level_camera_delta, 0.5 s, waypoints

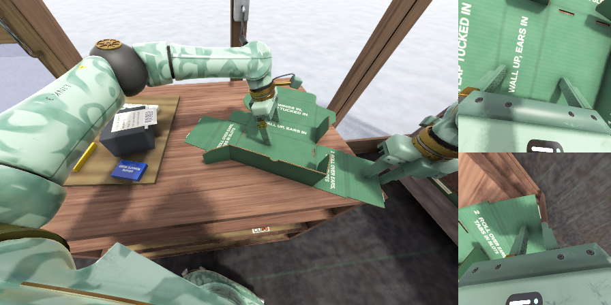R 389 358 195, -9 100 3, 92 10 -37, 29. L 143 354 368, 38 91 -15, -38 0 -92, 110. Base. Camera 372, 0 79 61, 100 0 0

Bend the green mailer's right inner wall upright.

R496484504500500501501 L503512500501500500501 B500500500
